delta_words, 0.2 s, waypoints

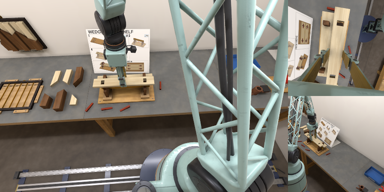R -120 605 471, 0 100 0, 6 0 -100, 57. Base. Camera 780, 0 86 51, 100 0 0

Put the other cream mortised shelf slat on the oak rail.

R down 2 close 10
